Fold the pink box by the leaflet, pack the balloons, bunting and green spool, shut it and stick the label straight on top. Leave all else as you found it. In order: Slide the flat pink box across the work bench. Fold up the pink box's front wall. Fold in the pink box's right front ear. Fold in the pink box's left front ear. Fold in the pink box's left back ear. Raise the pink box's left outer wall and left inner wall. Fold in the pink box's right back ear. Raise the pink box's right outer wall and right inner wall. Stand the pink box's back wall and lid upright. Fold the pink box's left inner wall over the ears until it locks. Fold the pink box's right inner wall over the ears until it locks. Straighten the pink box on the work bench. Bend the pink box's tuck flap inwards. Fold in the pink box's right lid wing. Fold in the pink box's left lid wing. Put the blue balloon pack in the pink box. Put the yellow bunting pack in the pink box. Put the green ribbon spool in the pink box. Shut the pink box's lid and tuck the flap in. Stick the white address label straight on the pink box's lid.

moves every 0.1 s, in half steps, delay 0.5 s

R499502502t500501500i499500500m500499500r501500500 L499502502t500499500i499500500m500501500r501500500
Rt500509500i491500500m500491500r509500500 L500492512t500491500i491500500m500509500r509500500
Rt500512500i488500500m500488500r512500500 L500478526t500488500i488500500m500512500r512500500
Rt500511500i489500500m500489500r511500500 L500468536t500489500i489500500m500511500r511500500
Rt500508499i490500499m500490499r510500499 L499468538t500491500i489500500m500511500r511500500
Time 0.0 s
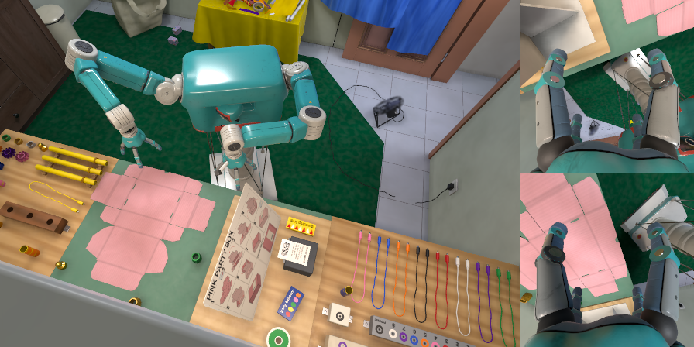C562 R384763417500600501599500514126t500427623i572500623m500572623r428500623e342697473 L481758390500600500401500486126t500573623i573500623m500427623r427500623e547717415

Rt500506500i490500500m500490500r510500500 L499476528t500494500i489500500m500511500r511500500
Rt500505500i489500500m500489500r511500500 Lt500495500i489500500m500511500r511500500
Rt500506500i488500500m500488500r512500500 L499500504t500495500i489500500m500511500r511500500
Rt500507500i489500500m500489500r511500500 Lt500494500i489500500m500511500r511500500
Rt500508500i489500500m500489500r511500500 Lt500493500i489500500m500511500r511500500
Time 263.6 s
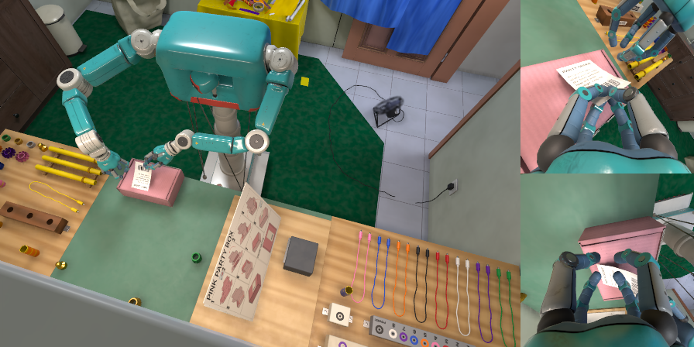C562 R361780399510599496594492534029t500478622i521500622m500521622r479500622e324726466 L385783409418549471448414503000t500506623i506500622m500494622r494500623e501753420

R506542509 L500512500i475502479r523503483
R503538507 Li475502479r523503483
R502534504 Li475502479r523503484
R499532504 Li475502479r523503484
R499526504 Li475502479r523503484
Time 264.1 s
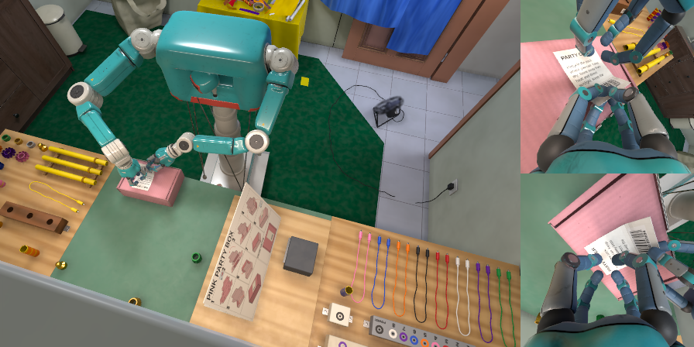C562 R377785395500600500600500500025t500480622i519500622m500519622r481500622e334731454 L386790410418552475447415495000t500506623i506500622m500494622r494500623e501756422

Rr499500501 L499500502i475502479r523503484
Rt500499501m500500501 Li475502479r523503484
Rr498500502 Li475502479r523503484
Lt500488492i480502485m500516490r518502488
Lt500496498i493501496m500506497r506501497
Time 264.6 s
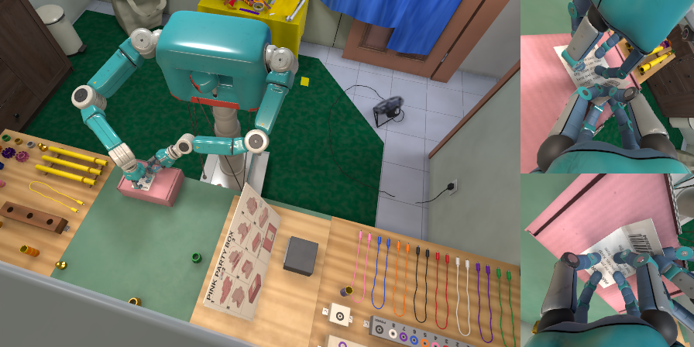C562 R378792396500600499600500498028t500479623i521500623m500521623r480500622e335735455 L386791410419553475446416494000t500506623i506500622m500494622r494500623e500755422

Lt500501500i501500500m500499500r499500500
Rr497500502 Lt500502500i502500500m500498500r498500500
Rt500498501 Lt500503500i503500500m500497500r497500500
Lt500504499i503500499m500496499r495500499
Lt500507500i507500500m500495500r491500500
Rt500498502r496500503 Li506500501r490500500
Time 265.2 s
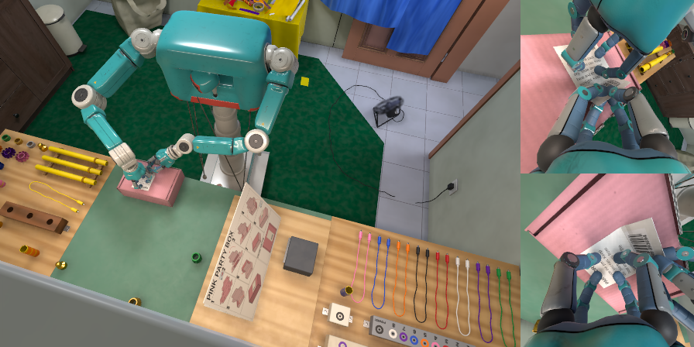C562 R378792396500600498600500498028t500479623i521500623m500521623r480500622e335735455 L386791410419553475446416494001t500507623i507500622m500493623r494500624e500755422

Rm500501502 Lt500503500i504500501r490500500
hold
Rr495500503 Lm500497501r492500501
Rm500501501 Lm500496501r492500502
Rt500497501
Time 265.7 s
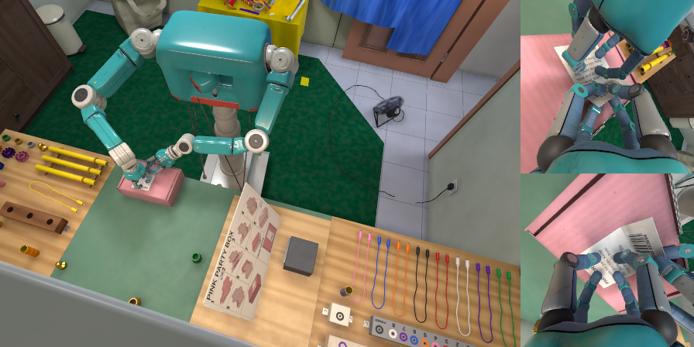C562 R378792396500600498600500498028t500479623i521500623m500521623r480500622e335735455 L386792410419553475446416494012t500513623i512500622m500488622r490500622e500755422

L498498506m500496501
Rr494500502 L500498507r493500503
L501498510
Rm500502501r493500503 L500498512m500497501
L499498509502502501500r495500502
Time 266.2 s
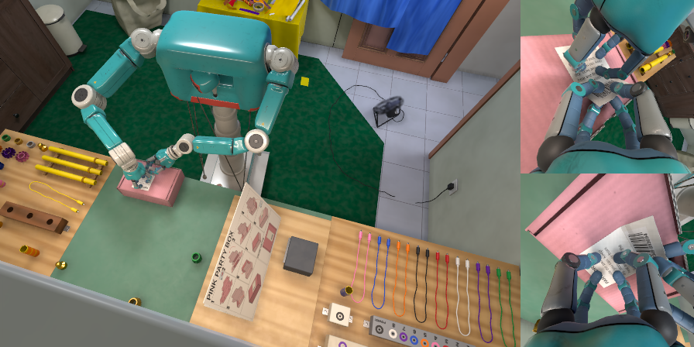C562 R378792396500600498600500498028t500479623i521500623m500521623r480500623e335735455 L386791410419553475446416494015t500515623i515500623m500487622r486500621e500755422

Lm500501500r503500500
Rr493500503 Lr505500499
Rr492500503
hold
Rm500503501
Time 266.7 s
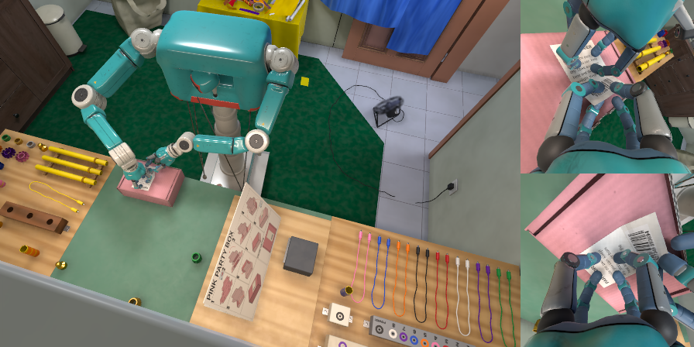C562 R378792396500600498600500498028t500479623i521500623m500521623r480500623e335735455 L386790412419553476447416495018t500515623i515500623m500484623r480500624e501756422

L498504496
Rr491500503 L497506493
Rt500497501
hold
Rt500496502
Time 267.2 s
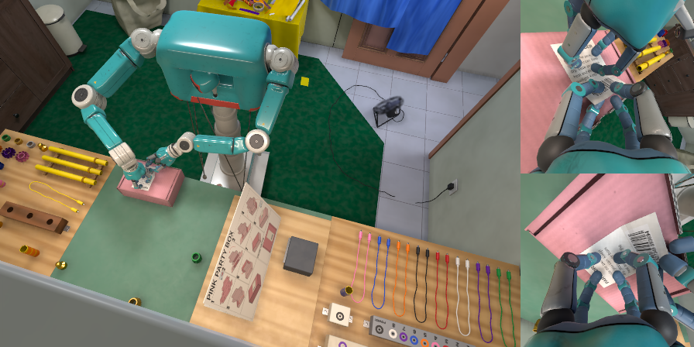C562 R378792396500600498600500498028t500479623i521500623m500521623r480500623e335735455 L386790412419553476447416495017t500515623i515500623m500485623r484500623e501756422

Rm500504501r490500503
L499502502
L500502507
Rr490500504 L502500511
Rr489500504 L504500512
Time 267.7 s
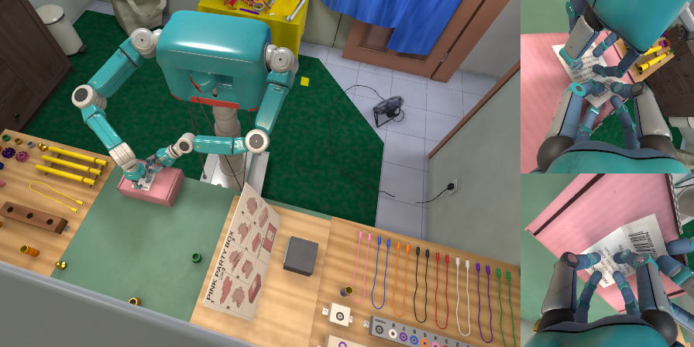C562 R378792396500600498600500498028t500479623i521500623m500521623r480500623e335735455 L386791411419553476447416495016t500515623i515500623m500485623r485500623e501755422

Rm500504502 L502502511
hold
hold
Rr488500504
L500502500
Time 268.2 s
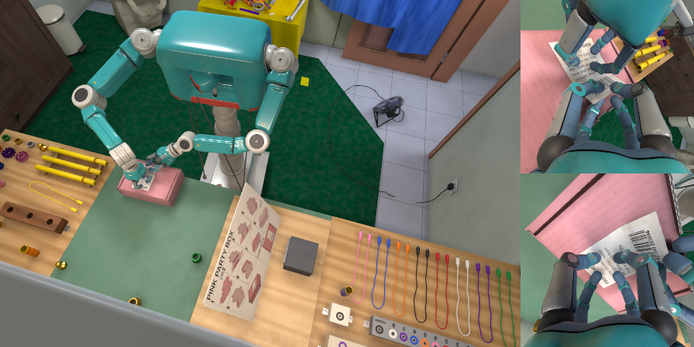C562 R378792396499600498600501498029t500479623i521500623m500521623r480500622e335735455 L386790413419553476447416495016t500515623i515500623m500485623r485500623e501756422

hold
hold
Rr487500504 L504498512
R499522504 L512490525
R498504506 L527482520
R501484510 L544474510e543504490
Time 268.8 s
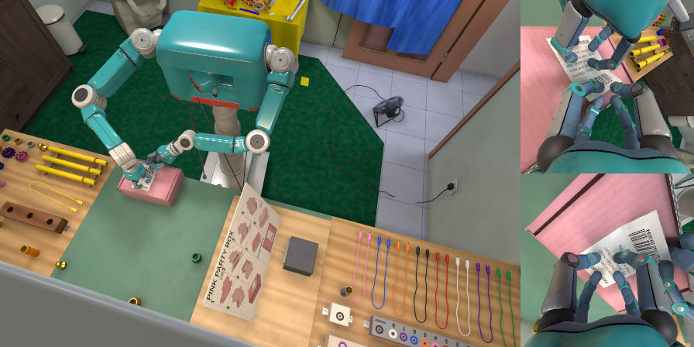C562 R378792396499600498600501498029t500479623i521500623m500521623r480500623e335735455 L387790414419553476447416495016t500515623i515500623m500485623r485500623e502757422

R503474521m500501500 L559468501e556500484
R510476535t500502499m500498499r501500500 L569466497t500505500i505500500m500496500r496500500
R513488547t500503499m500497499r508500498 L571468494t500513500i513500500m500487500r488500500
R513500547r510500497 L569470490t500521500i521500500m500479500r479500500
R509516534t500502499 L571472487t500525500i526500500m500474500r474500500
